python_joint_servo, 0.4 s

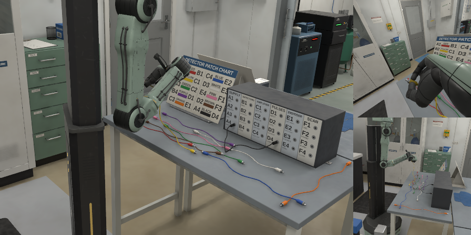R joints -34 -10 130 55 -90 4, 211 359 259, -63 39 -67, 47 88 6, 0, tips 22 43 129, 25 68 131, 8 54 76, -13 52 67. Torso joints 808. Base. Camera -266 -1411 831, 32 87 -37, 95 -32 4
arm.servo_j([-0.598, -0.182, 2.271, 0.959, -1.565, 0.061])
arm.gripper.move(0.000)
arm.move_thumb(0.022, 0.043, 0.129)
arm.move_index(0.025, 0.068, 0.131)
arm.move_middle(0.008, 0.054, 0.076)
arm.move_ring(-0.013, 0.052, 0.067)
torso.move(0.808)
base.move(0.000, 0.000, 0.000)

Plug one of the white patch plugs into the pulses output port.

arm.servo_j([-0.931, -0.179, 2.223, 0.567, -1.320, 0.259])
arm.move_thumb(0.023, 0.051, 0.125)
arm.move_index(0.026, 0.060, 0.126)
arm.move_middle(0.008, 0.053, 0.076)
base.move(0.000, 0.000, 0.001)
